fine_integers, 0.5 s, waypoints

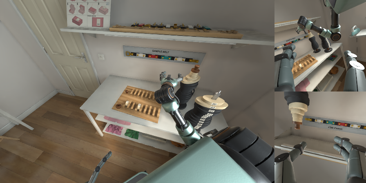R 488 -463 454, 63 -77 -10, 75 63 -20, 74, tips 0 -46 145, 12 45 147, -12 45 147. L 195 17 309, 15 -99 5, -90 -16 -40, 126, tips 0 75 145, 12 -74 147, -12 -74 147. Base. Head -26 43. Camera 125 -37 784, 66 -32 -68, -44 -90 0
48801,-46251,45411,5873,16354,-8116,7358,0,-4601,14537,1151,4468,14661,-1152,4468,14674,19538,1738,30866,10839,-14113,16430,12610,0,7514,14544,1152,-7407,14654,-1152,-7407,14654,0,0,0,-4506,7522

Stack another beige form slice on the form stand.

51194,-46725,40655,11765,15444,-4374,7384,0,-4630,14538,1152,4503,14662,-1152,4503,14675,19564,1761,30866,10826,-14125,16442,12610,0,7515,14544,1152,-7409,14653,-1152,-7409,14653,-15,4,0,-4500,7524
